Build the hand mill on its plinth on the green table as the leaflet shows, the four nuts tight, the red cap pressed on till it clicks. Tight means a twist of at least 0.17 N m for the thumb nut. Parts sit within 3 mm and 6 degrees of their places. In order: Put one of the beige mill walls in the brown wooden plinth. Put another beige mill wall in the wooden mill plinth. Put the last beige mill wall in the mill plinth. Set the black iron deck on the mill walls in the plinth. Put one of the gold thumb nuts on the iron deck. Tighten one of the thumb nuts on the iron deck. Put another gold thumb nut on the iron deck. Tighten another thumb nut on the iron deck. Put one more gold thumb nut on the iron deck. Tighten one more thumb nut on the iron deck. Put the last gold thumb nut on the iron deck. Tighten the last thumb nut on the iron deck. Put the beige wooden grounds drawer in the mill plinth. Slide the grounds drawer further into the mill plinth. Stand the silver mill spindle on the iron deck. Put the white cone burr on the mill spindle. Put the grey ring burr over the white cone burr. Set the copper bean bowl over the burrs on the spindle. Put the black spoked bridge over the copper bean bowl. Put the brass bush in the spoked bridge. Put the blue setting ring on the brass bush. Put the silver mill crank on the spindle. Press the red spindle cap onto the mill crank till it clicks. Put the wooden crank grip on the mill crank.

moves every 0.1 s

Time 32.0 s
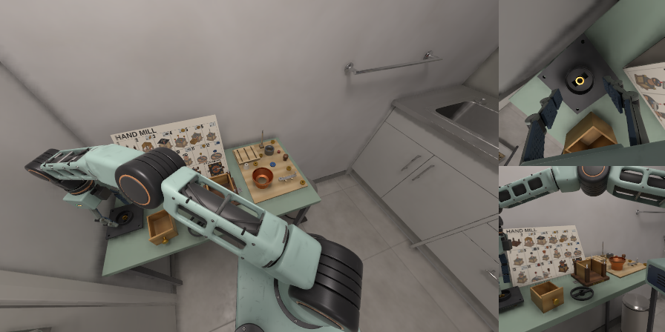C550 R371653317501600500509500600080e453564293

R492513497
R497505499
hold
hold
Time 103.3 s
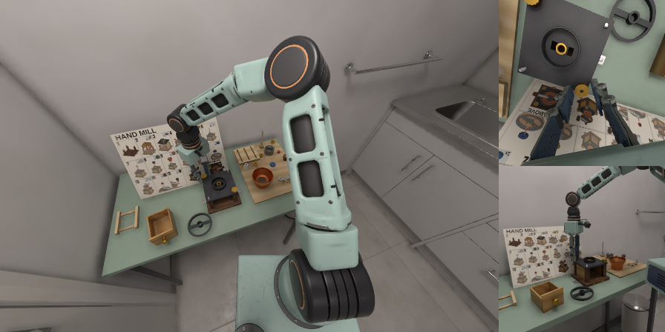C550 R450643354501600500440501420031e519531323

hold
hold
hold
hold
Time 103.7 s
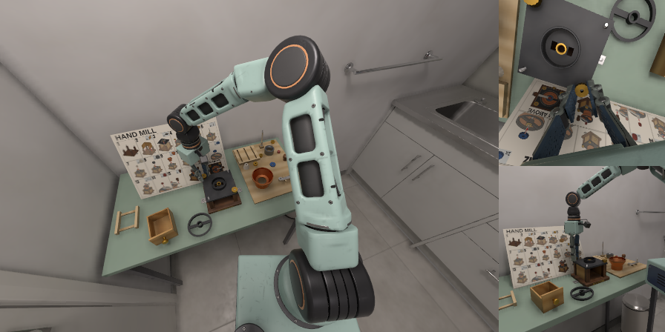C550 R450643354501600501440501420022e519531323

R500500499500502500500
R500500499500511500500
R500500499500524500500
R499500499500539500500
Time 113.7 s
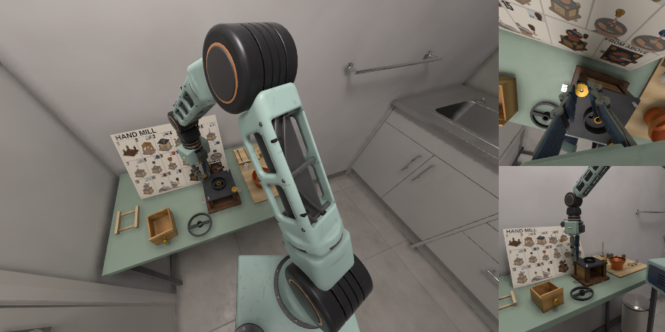C550 R450643355500600500570500571022e497521304

R498500503501555500500
R498500503501555500500
R499500503501555500500
R499500503501556500500
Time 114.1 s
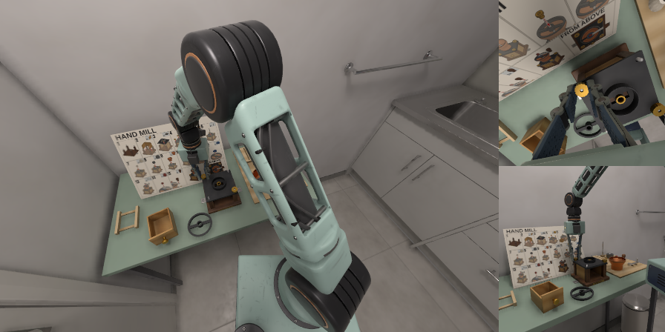C550 R450643355500600499600500498022e492521300

R500499503501555500500
R500499503501555499500
R500499502501555499500
R500499502501556499500e484503487
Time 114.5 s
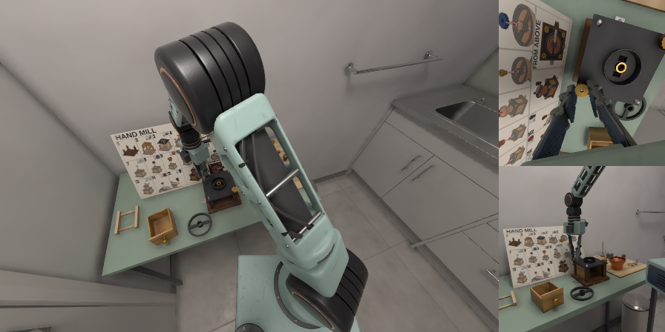C550 R450643355500600499573500432022e487522296

R501499502501555499500
R501499501501554499500
R501499501500555499500
R501499501500554499500
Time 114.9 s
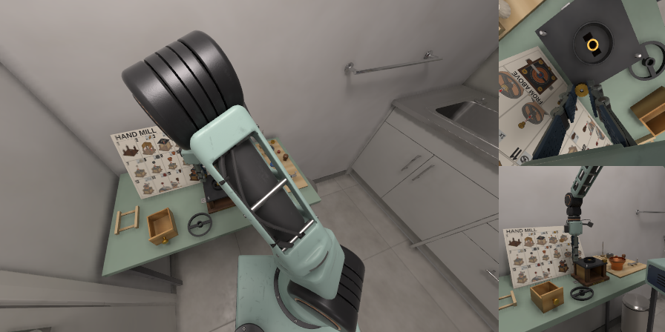C550 R450643355499600499491499400022e481523291

R501499500500544499500
R500499500501532500500
R500499500501519500500
hold
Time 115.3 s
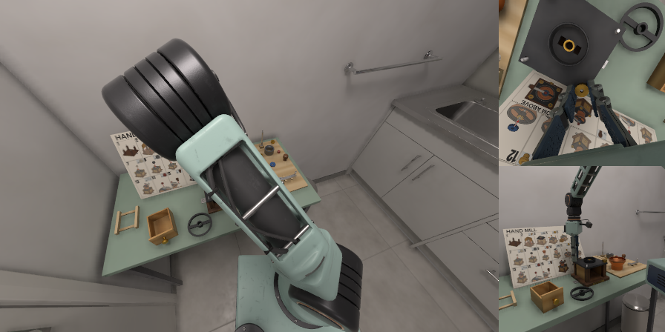C550 R450643355499600500454500411023e478524288

hold
hold
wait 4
R501499500500500500513
hold
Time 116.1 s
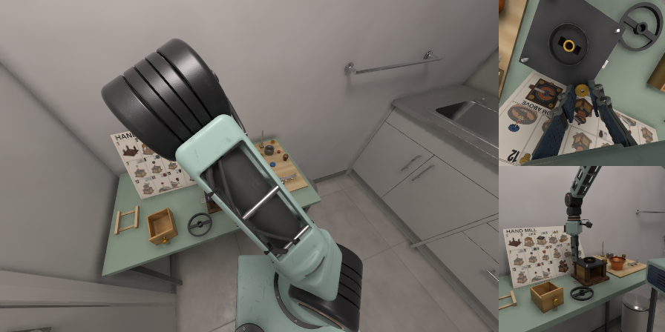C550 R450643355500600500453500411029e478524288

R500499500
hold
R500496500
R501488500
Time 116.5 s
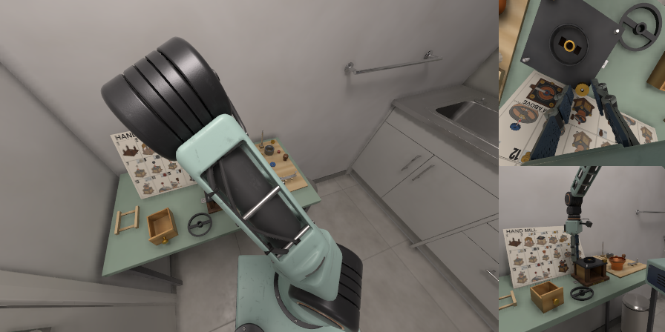C550 R450641355500600500453500412036e478524288

R509479502500495500500
R521472505500487500500
R533471510500479500500
R542475513499473500500
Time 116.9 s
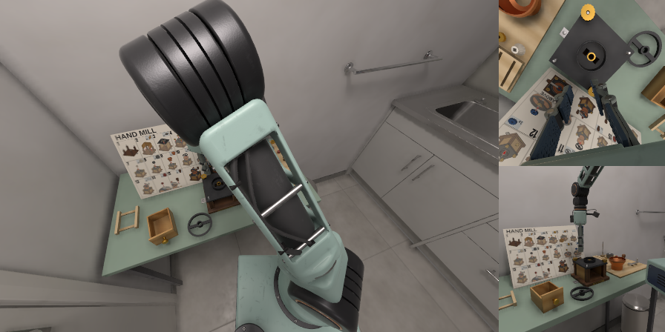C550 R458631357499600501470500405036e486518286

R547481517499469500500
R550485520500466500500
R549488523500465499500
R547491524500465499500
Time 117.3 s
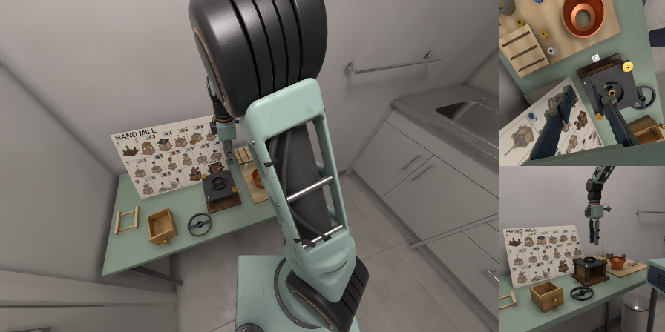C550 R482624366500600500525500403036e499513291

R547494528500464499500
R546496531500464500500
R543498533500465500500
R542500535500465500500e513511526
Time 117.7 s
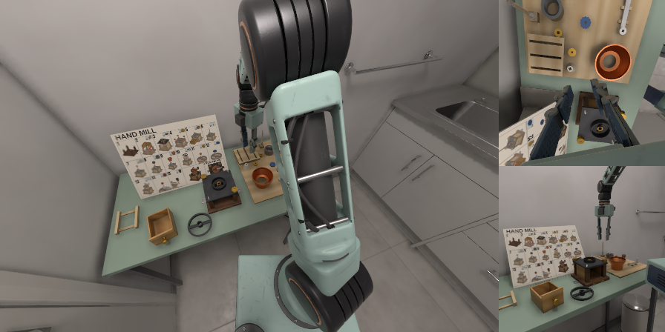C550 R501622379499600500571501429036e508514299

R540502538500464499500e513515530
R537505540500465499500e516518532
R534507541500467500500e518522533
R532510543501468500500
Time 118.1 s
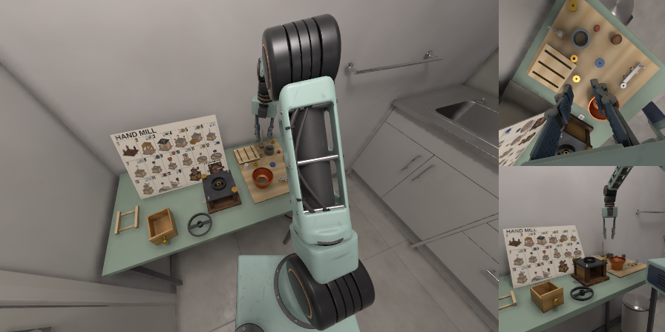C550 R517624396500600500596500473036e514522313

R530513545501468500500
R526515545501470500500
R524518546501473500500
R521522545501477500500
